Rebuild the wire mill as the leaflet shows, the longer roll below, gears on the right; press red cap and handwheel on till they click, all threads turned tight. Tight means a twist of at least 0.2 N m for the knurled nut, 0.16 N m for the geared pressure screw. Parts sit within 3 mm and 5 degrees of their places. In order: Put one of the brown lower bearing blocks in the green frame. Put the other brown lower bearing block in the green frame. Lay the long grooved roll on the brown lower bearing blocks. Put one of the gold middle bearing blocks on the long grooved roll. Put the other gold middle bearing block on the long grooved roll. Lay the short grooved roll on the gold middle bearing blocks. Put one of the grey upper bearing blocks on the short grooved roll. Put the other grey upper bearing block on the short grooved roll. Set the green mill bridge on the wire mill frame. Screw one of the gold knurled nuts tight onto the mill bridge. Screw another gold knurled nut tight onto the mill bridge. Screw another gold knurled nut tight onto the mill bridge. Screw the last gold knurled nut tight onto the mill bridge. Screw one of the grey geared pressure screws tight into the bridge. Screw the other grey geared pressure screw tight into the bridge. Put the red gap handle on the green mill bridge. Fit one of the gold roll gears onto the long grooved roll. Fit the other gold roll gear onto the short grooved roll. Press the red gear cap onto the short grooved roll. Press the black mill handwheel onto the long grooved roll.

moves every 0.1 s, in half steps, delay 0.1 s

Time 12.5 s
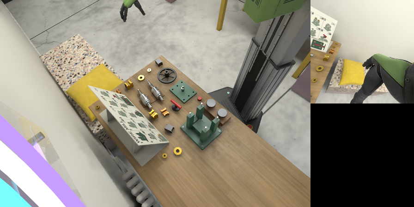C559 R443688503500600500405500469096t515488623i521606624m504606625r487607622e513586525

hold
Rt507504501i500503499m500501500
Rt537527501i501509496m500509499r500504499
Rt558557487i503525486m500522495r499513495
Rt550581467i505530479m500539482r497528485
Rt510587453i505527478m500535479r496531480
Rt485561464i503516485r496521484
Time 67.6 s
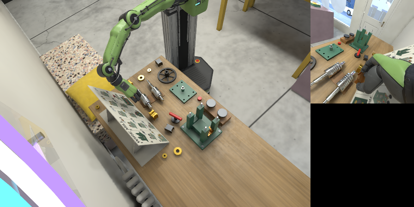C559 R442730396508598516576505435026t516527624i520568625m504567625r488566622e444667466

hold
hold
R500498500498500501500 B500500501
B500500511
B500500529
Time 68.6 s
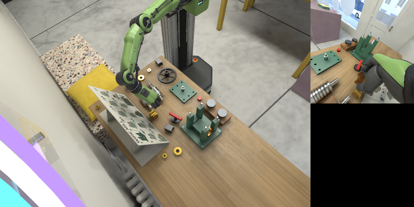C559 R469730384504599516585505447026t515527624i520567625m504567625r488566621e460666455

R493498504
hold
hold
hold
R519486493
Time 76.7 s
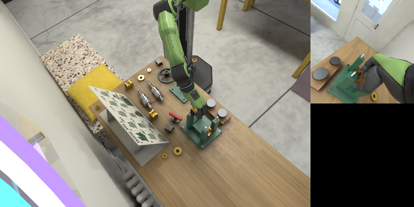C559 R521721365498600499564500424026t515526624i521566625m504567625r487566621e490644448

R502498499
R502496499
hold
hold
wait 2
R500494500
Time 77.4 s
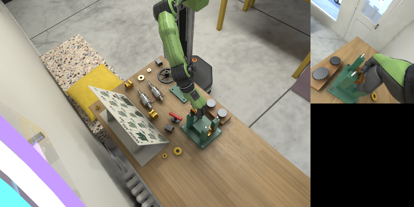C559 R521721365498600499565501424026t515526624i521566625m504566625r487566621e490645448

R500490500e500494500
R503490501
hold
hold
hold
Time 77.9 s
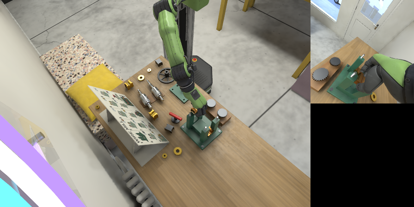C559 R522720365498600499565500424026t515526624i522567625m504566625r487566621e490643448

R498490501501498502500
R498484501501494502500
hold
R501494502
hold
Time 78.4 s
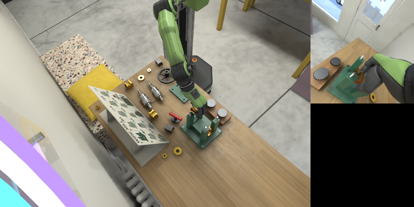C559 R521718365498600500566501425026t515526624i522567625m504566625r487566621e490643448

hold
hold
hold
hold
hold
R498500501
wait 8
R501500502
R501502502
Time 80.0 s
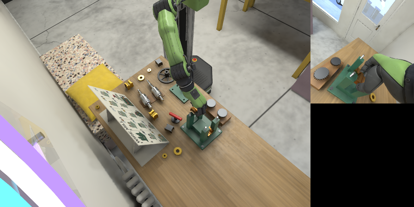C559 R521718366498600500567501425026t515526624i522567625m504566625r487566621e490643448

R500504500
R500506500e502510499
R502506499e502512499
R502506499e502512499
R500506500e502508499
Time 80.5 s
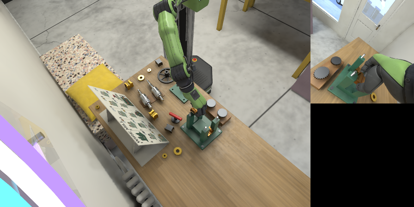C559 R521720365498600500566501425026t515526624i522567625m504566625r487566621e490645448

R501506502e500508500
R501504502
R500502500
hold
hold
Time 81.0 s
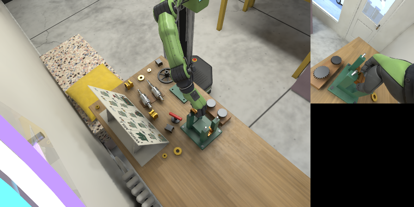C559 R521722365498600500566501425026t515526624i522567625m504566625r487566621e490646448

hold
R500504500e500508500
R500516500e500520500
R500532500i499490497m500495498r501496498e502534499
R500546500e502542499
R500556500e503548498
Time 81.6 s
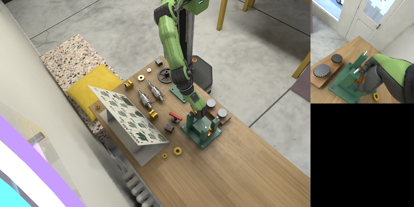C559 R521727366498600500566501425026t515526624i521567625m504567625r487566621e490650448

R500554500e502548499
R502546499r500497499e502546499
R500542500e502544499
R500538500e500542500
R500524500e501534502
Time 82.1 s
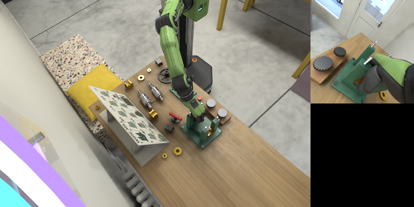C559 R521740366497600500566502425026t515526624i521567625m504567625r487566621e490663448

hold
hold
hold
hold
hold
R501500502t500513497i500493499m500497499r500498500
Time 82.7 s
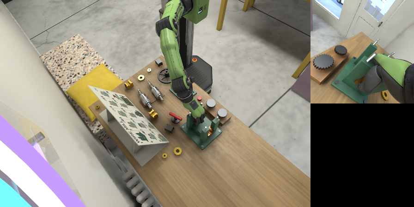C559 R521742365498600500567501425026t515526624i521567625m504567625r487566621e490667448

Rt500502500i500499500m500499500r500499500
Rt500499500i500501500m500501500r500501500
Rt500498500i500502500m500502500r500503500
Rt500497500i500504500m500504500r500504500
Rt500495500i500505500m500506500r500506500
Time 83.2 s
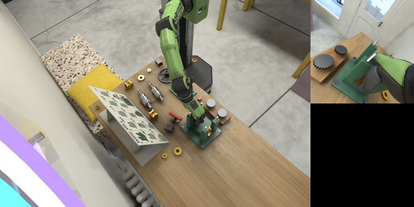C559 R521742366498600500567501425030t515524625i521569626m504569625r487568621e490667448

Rm500504500
hold
Rt500499500m500501500
R500500500r500501501
hold
hold
hold
hold
Rt500501500
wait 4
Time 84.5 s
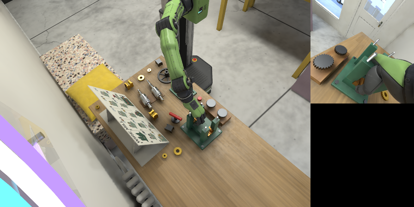C559 R521742366498600500566501425039t515520625i521574626m504574625r487574622e490667448

R500496500
R500488500e500488500
R500478500e500478500
R501472502e500470500
R499466503e500466500
R498460501e500460500
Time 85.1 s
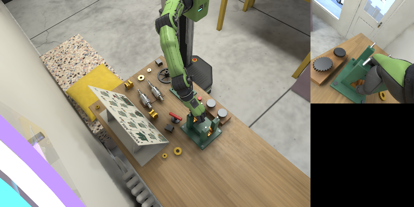C559 R521737365498600500566501425039t515520625i521574626m504574625r487574622e490663448

R500454500e500456500
R501448502e500454500
R501446502e500454500
R500450500e500454500
R500452500e500456500
